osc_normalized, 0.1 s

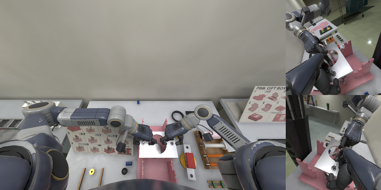R 208 -147 959, -41 2 -91, 0 100 2, 26, tips 16 19 108, 16 75 108, 6 45 62, -10 43 56, -22 42 51. L 211 -7 960, -22 2 -97, 1 100 2, 26, tips 17 -18 109, 19 -74 108, 6 -45 63, -10 -43 56, -22 -41 51. Base. Head 0 52. Camera 108 -1 1514, 61 0 -79, 0 -100 0

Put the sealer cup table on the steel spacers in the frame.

[0.006, -0.003, -0.021, -0.026, -0.012, 0.008, 0.76, 0.000, 0.000, 0.000, 0.000, 0.000, 0.000, 0.000, 0.000, 0.000, 0.000, 0.000, 0.000, 0.000, 0.000, 0.000, 0.000, 0.003, -0.042, -0.037, 0.003, 0.000, 0.77, 0.000, 0.000, 0.000, 0.000, 0.000, 0.000, 0.000, 0.000, 0.000, 0.000, 0.000, 0.000, 0.000, 0.000, 0.000, 0.000, 0.000, 0.000, 0.000, 0.000]
